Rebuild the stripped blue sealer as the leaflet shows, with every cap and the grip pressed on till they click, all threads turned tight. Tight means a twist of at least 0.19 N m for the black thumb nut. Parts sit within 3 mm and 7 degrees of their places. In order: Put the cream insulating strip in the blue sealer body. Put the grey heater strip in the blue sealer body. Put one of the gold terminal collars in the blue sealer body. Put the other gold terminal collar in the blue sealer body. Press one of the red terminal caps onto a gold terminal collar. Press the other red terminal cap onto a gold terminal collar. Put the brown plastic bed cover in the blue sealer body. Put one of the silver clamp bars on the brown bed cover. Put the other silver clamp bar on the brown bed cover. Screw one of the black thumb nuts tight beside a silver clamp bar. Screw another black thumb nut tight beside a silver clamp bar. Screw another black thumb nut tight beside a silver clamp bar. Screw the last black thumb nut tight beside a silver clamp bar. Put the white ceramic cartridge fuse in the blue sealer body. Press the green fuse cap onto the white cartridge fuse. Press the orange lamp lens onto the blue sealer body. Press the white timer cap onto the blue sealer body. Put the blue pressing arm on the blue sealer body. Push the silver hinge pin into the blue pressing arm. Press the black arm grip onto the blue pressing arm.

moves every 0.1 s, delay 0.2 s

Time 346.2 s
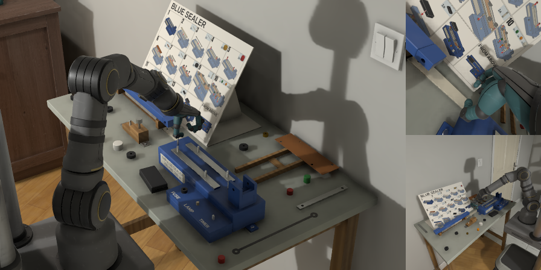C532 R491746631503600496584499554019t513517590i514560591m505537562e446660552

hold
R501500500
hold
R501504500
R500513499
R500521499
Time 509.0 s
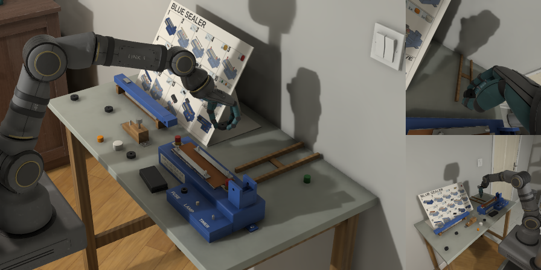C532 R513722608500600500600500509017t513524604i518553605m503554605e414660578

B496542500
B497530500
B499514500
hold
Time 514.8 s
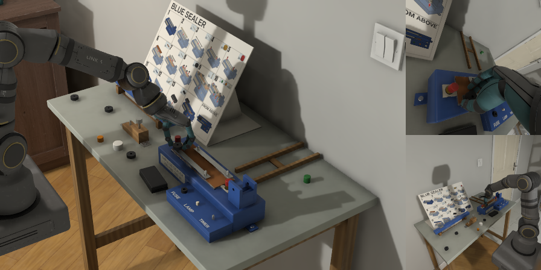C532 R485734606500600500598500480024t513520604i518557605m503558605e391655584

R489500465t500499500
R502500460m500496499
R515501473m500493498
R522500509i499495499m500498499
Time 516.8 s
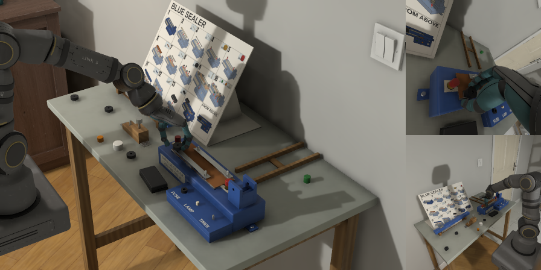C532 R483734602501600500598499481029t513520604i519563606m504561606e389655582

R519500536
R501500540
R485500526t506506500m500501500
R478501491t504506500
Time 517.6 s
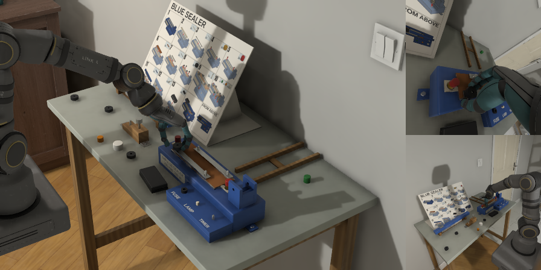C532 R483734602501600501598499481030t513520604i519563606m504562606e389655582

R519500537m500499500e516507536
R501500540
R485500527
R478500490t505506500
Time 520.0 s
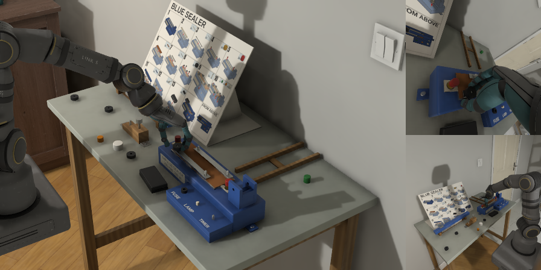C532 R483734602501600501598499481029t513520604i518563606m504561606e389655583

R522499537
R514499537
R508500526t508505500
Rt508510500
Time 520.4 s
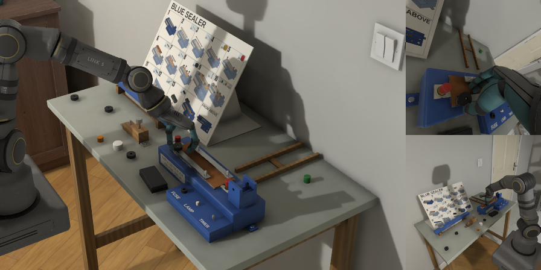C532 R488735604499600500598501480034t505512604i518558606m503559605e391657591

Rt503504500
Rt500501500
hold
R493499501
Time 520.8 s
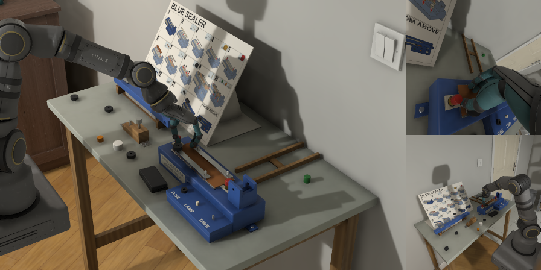C532 R490735608500600500598500480025t514521605i518558606m503559605e392658596

R482499504
R475499492500500499500
R476499469500500500500
R488502458
R503503464
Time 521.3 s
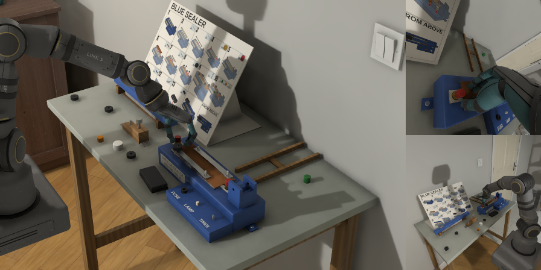C532 R485734608500600500598500480025t513520605i518558606m503559605e389656592

R516502480i499494499
R522499509
R521500535
R506501542
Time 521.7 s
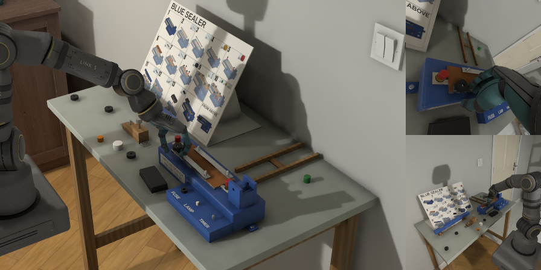C532 R484734597500600501598500480026t513520605i518559606m503559605e388655584

R488501534
R480500509t508508500e483496492
R481499482t502503500e484492477
R487500465
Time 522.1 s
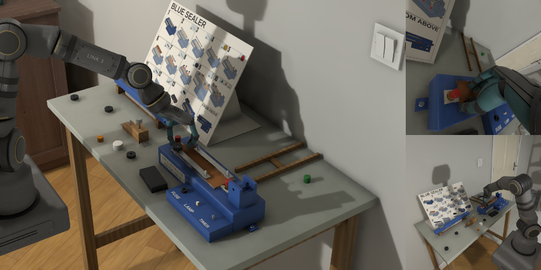C532 R486735609500600500598500480027t512519605i518558605m503559605e388657595

R495503463e503493456
R507503472m500493498e522498437
R519502488i499493499e536505435
R524501515i500498500m500499500e544512451
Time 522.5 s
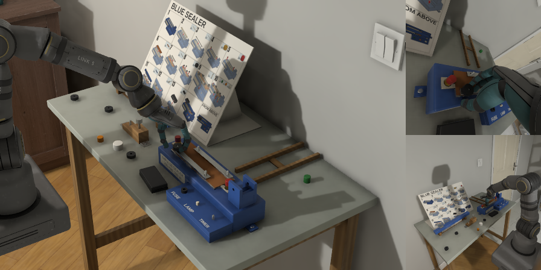C532 R482734599500600500598500481028t513520605i518562606m503559605e388655581

R519502538m500501501
R501501540m500501500
R485500527
R478500494t505506499e463488528
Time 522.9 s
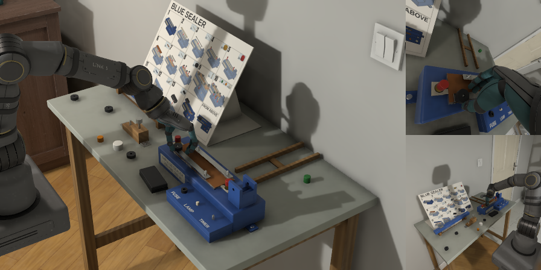C532 R488735604499600500598501480032t506513605i518558606m504558605e401658569

R479501466500500500500t501502499e449488547
R496501460e472493525
R513500469m499492499
R523499499i499492499
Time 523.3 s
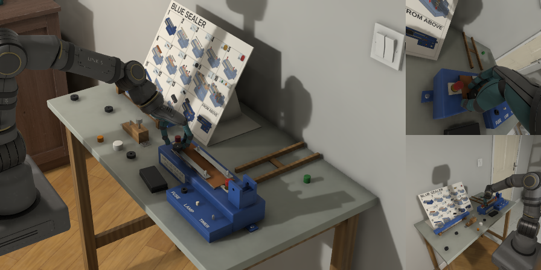C532 R482735603500600500598500481031t513521604i519565606m504564606e389655579

R524500530t500499500i499497499m500499500
R508501540i500500499
R489500533500500499500i500501500
R479499504t507508500
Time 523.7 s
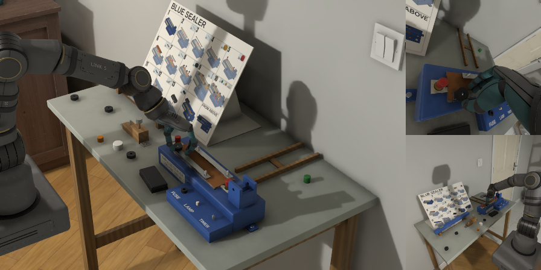C532 R487735601499600500598501481028t508517604i518558605m503558605e398657570

R478500475500500500500t502503500
R489502460
R507503464e496500497
R520501485t499500500i499493499m499495499e526507466
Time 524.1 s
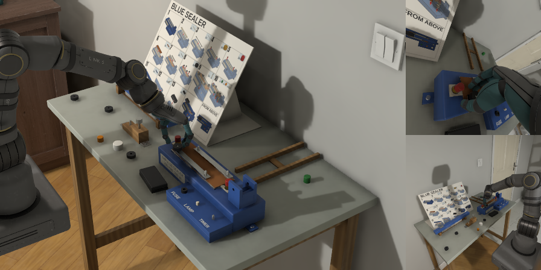C532 R483734606500600500598500481029t513520604i518559605m504565607e393655575

R525500519m500499500e544513461
R516501539e539512481
R495501538e513503502
R482500518t509507500
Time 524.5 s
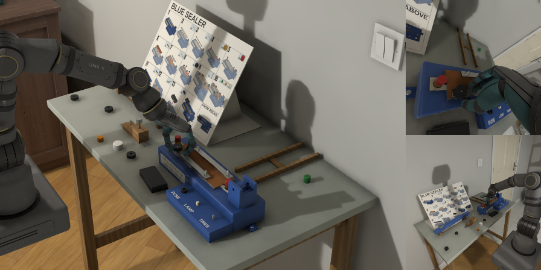C532 R487734600499600500598501481026t512519604i518559605m503558605e396657570

R477501483e456487535
R484501461t501501500
R503501460
R518501476m499491498
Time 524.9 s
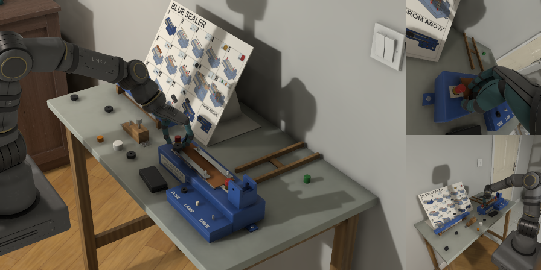C532 R483734607500600501598500481028t513520604i518558605m504562606e395656573

R524499511i498494499m499497499
R520500536i499499500
R505501532m500501500
R494500516t507506500
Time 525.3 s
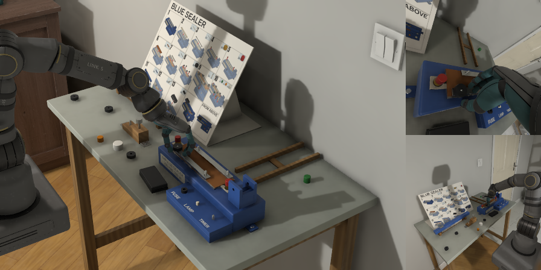C532 R486735599499600501598501481026t513520604i518558605m504558605e395656571

R490500495t507508499
R491500486500500499500t502503500
hold
R499500494
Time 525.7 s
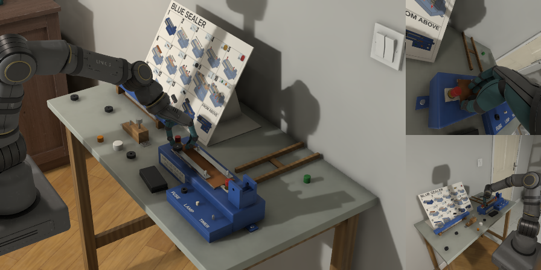C532 R486735605500600500598500480026t513520604i517559605m503559605e397657571

R500500498
hold
Rt499500500
hold
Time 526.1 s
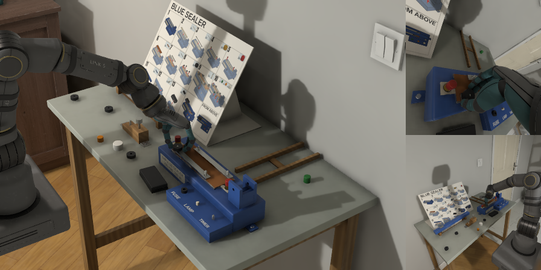C532 R485735603500600500598500481025t514520605i517559605m504559605e395656572

Rt499505500i500495500m500495500
hold
Rt500501500i500495500m500495500
Ri500499500m500495500
Rt500508498i500496499m500499499
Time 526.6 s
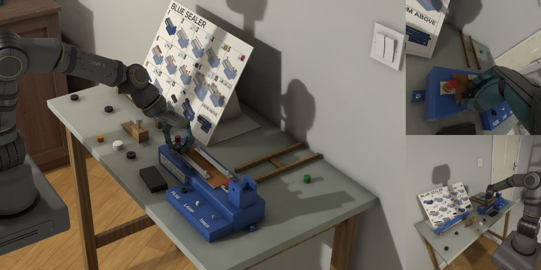C532 R485735603500600500598500481021t513521605i517555606m504554605e395656572

Rt501520494i500489496m500496498
Rt503528490i500483494m500493497
Rm500492497
Rt502527489i499484493
Rt502528488i498483493m501491496
Rt502529487
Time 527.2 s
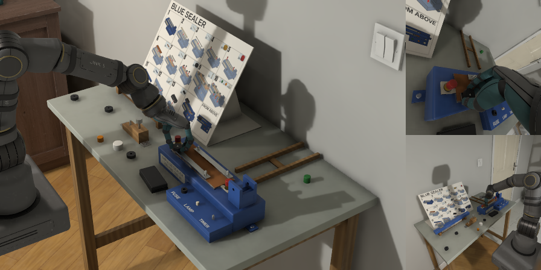C532 R485735603500600500598500481016t514524604i519553605m504553605e395656572

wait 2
R501499499500505500500
R501499499500511500500
R501500499500517500500
R501500499500520500500
R501499499500522500500
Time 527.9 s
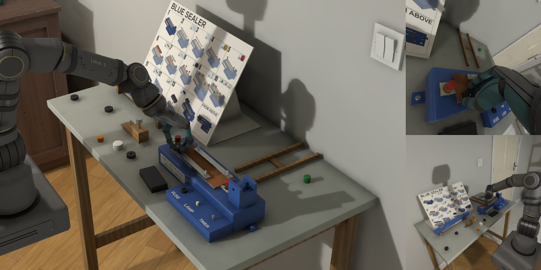C532 R485735603500600500596500474016t513524604i519553605m504554605e396656572

R501500499500523500500
R501500499500524500500t507528488m500489495
R501500498499524500500
R500499498499524500500
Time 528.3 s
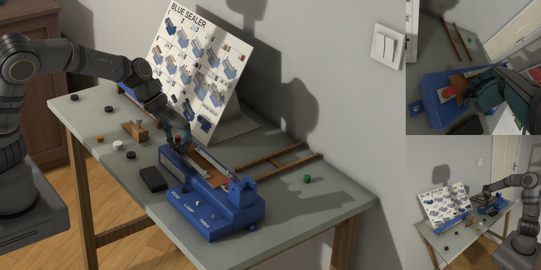C532 R485735604500600500587500450016t509525604i519552605m504554605e401658572

R500499498500524500500t510528488
R500499498500523500500
R500499498500520500500
R500499498500515500500t511528488i497483493
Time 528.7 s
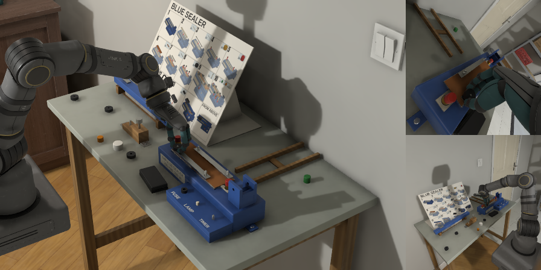C532 R485735603500600500568500426015t509525604i520552605m503554605e410661572

R500499498500510500500
R500499498500507501500
R499499499500506501500t512529488m501490496
R499499499500506500500
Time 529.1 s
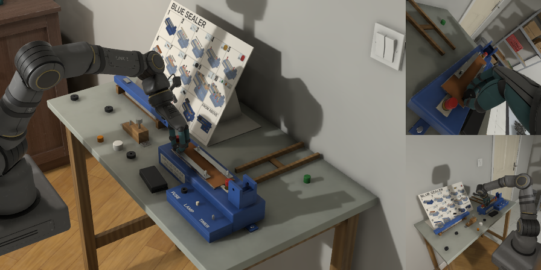C532 R485735603501600500557500418016t509525604i519552605m503554605e413663573

R499500499500506500500
R499500499500506500500
R499500499500505501500
R499499499500505501500
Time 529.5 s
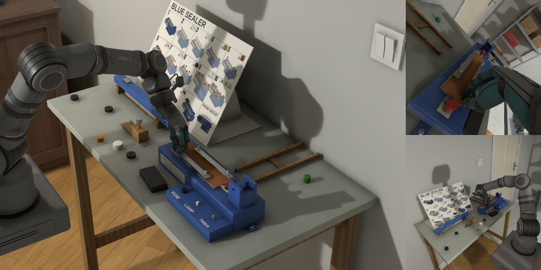C532 R485735603501600500552500415016t510525604i519553605m503554605e414664573

R499499499500505500500t512529487
R499500499500506500500
R499500499500506500500
R499500499500506500500
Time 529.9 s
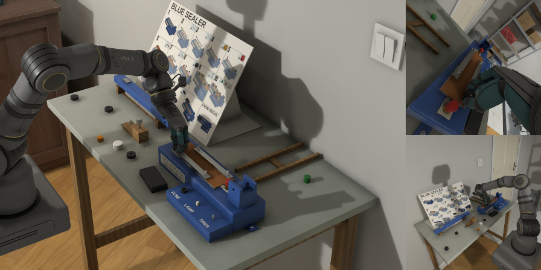C532 R485735603500600500547500412016t512524604i519553605m503554605e416665574

R499499499500506501500
R499499499500506501500e506505498
R499499499500506500500
R499500499500505500500
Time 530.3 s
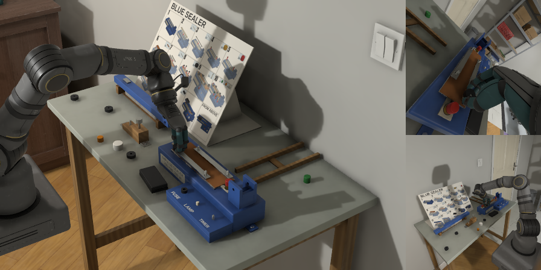C532 R485735603500600500542500409016t513524604i519553605m503554605e417665574

R499500499500505500500
R499500499500505500500
R499499499500506500500
R499499499500506501500
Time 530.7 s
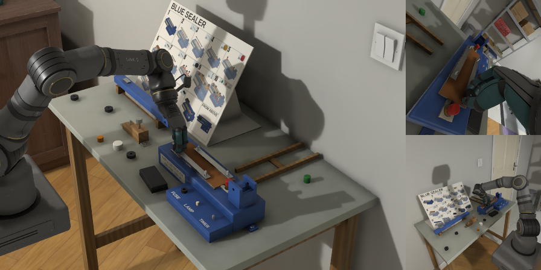C532 R485735603500600500537500407016t513524604i519553605m503554605e419667574

R499500499500506501500
R500500500500499500500
hold
hold
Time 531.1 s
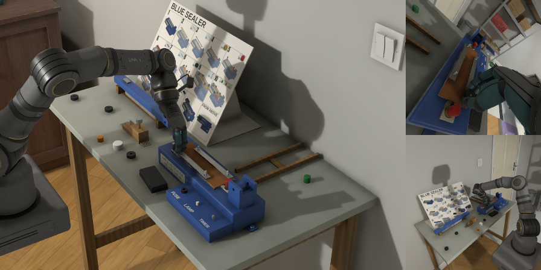C532 R485735603500600500531500405016t513524604i519553605m503554605e420668575

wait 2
Rt506518494i499489496m500493497
Rt501503500i500498500m500499500
Rt500499500i500501500m500501500
Rt500499500i500502500m500502500
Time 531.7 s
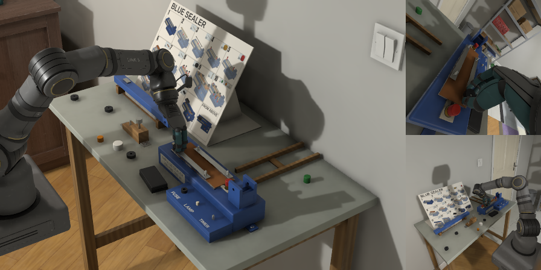C532 R485735603501600500535499406016t513524604i518553605m503554605e419667574

Rt501499500i499502500m500502500
Rt501498500i499502500m500502500
Rt501492500i499507500m501507500
Ri499509500
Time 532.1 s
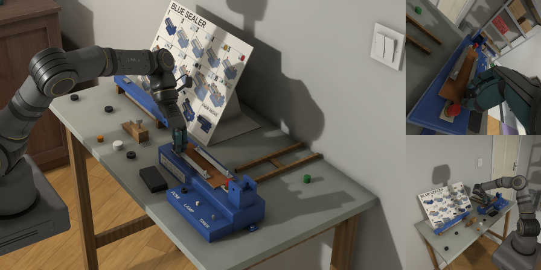C532 R485735603501600500534499406022t513522605i519556605m503557605e419667574

Rt499496500i500506500m500504500
Ri500502500m500501500
Ri500499500
hold
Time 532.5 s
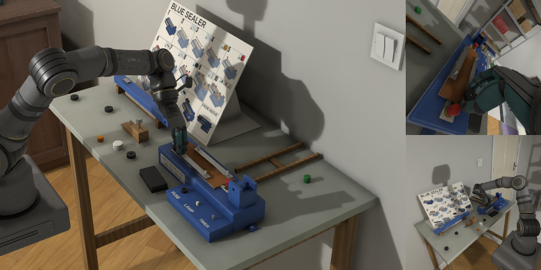C532 R485735603501600500534499406035t513516605i518563606m503563605e420668574

hold
R500494499
R500489499
R500486500
R500488500
R501492500
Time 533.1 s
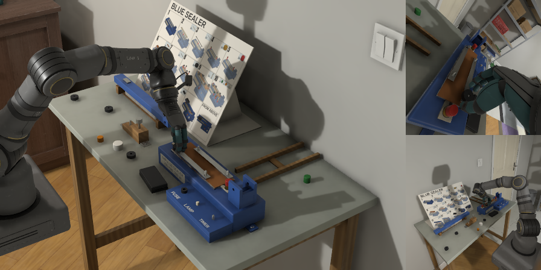C532 R485732603501600500534500406034t513516605i518562606m503563605e419667574

hold
hold
hold
hold
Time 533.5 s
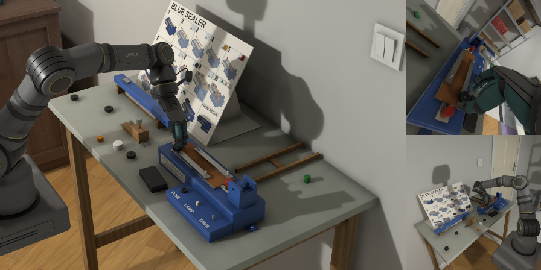C532 R485730603501600500534499406034t513516605i518562606m503563605e418667574

R500498501501499499500
R500493503502499498500
R499485507504498497500
R498477511506496495500e488493496
R497468516507494493500e484490494
R495459520508492491500e480488493
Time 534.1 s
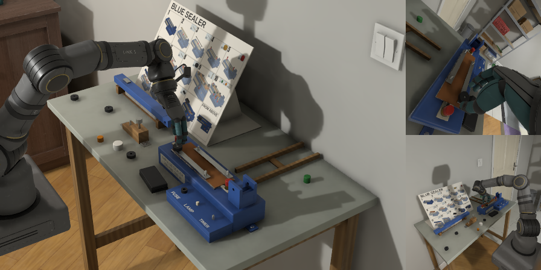C532 R485726605504600504536502407034t513516605i518562606m503563605e416665574

R492452525509491488500e475486495
R487447530509489487500e470486497
R482444536508487486500e466486501
R476445542505485485500e463486506
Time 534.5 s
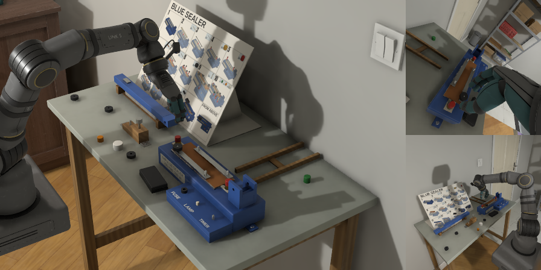C532 R483711614516598515546506412034t513516605i518562606m503563605e408660572

R470449548503483484500e462487511
R465458554500481485500e461489516
R461471559496480487500e463492522
R458486564493479489500e467495528
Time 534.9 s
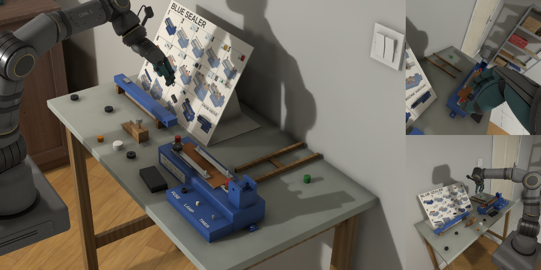C532 R475694627528593523561502420034t513516605i518562606m503563605e398657573

R457503567491479492500
R458521566489478496500e477501536
R459537563487479499500e483504538
R462551557486480503500e490507538
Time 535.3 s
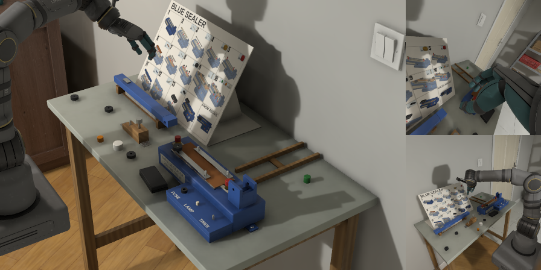C532 R461690649534591523577487438034t513516605i518562606m503563605e386655582

R464562551486481506500e496509537
R466568544487482509500e502511535
R468570535488484511500e506511532
R470568527489486513500e509511528
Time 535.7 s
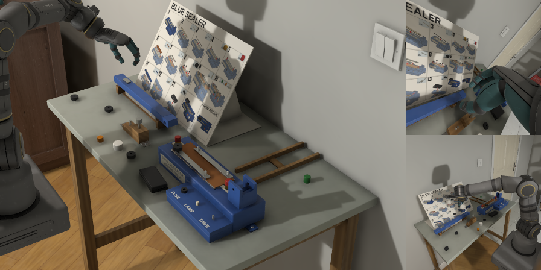C532 R446711669525596513591481463034t513516605i518562606m503563605e381658598

R472562520491488513500e511511524
R474554514493491513500e512510519
R478545510495493511500e511509515
R482535506496494510500e509507511
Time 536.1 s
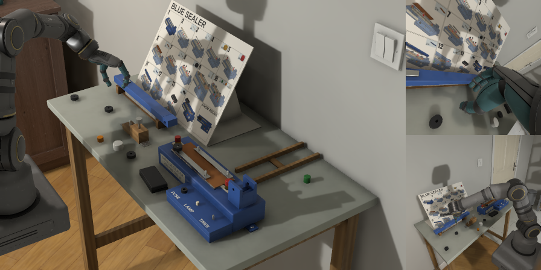C532 R437731677512599505597490477034t513516605i518562606m503563605e384661606

R487524504498496507500e507505507
R493513501499498504500
R497505500500499502500
hold
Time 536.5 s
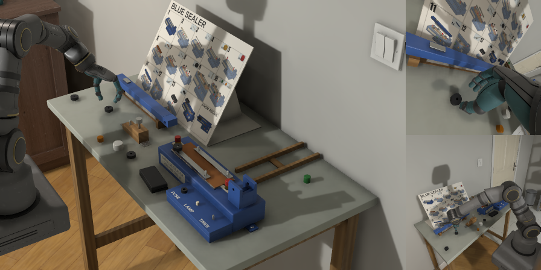C532 R430743679501600500599499484034t513516605i518562606m503563605e387663610

hold
R501500500
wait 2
R501507501
R502516503
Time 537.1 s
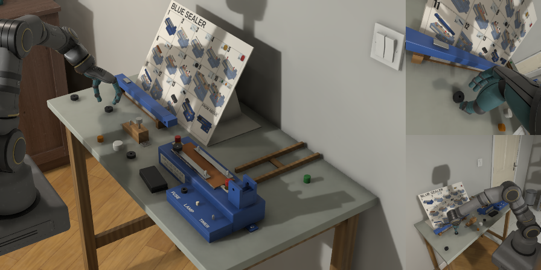C532 R430744679500600500599500484034t513516605i518562606m503563605e387664611

R502522504
R502521503
R501515502
hold
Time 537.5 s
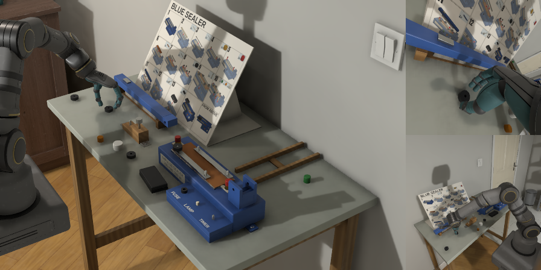C532 R430750680500600500599500484034t513516605i518562606m503563605e388666614

hold
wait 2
Rt500505500i500495500m500496500
Rt500506500i500494500m500495500
Rt500506500i500494500m500495500
